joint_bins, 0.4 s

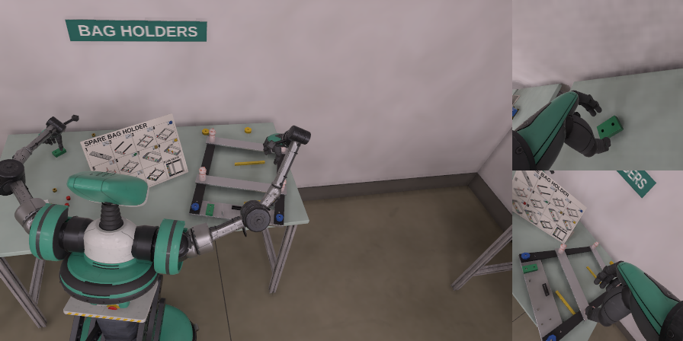R joints 128 66 -51 55 90 -116 -36, 475 -522 356, 0 1 -100, 83 56 1, 45, tips 15 17 124, 21 76 125, 4 76 125, -13 77 122, -28 79 109. L joints 120 53 -111 64 66 -71 73, 681 495 55, 0 0 -100, -55 -83 0, 51, tips 15 -14 124, 23 -79 125, 6 -79 125, -10 -41 66, -22 -39 59. Torso joints 132. Base. Camera -633 -414 1401, 70 -3 -72, 7 -99 11

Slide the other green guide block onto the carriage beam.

128 128 128 128 128 128 128 118 128 128 128 128 128 128 128 128 128 128 128 128 128 128 128 116 129 128 129 123 137 136 134 128 128 128 128 128 128 128 128 128 128 128 128 128 128 128 128 128 128 128
